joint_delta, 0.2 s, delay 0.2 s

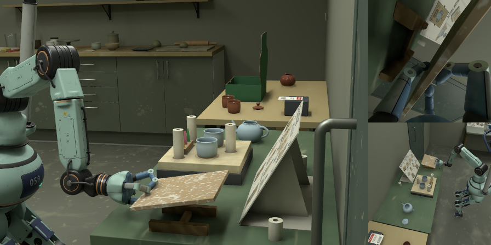R joints 34 55 105 -33 -79 11, 588 -274 844, 100 -2 -7, 7 1 100, 13, tips 0 -6 149, 17 8 106, -17 9 106. Torso joints 213. Base. Camera 977 -1531 1362, -24 94 -24, 97 24 -3

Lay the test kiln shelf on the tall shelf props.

R500501501503485498510t500531477i499498501m502496500 B500500500
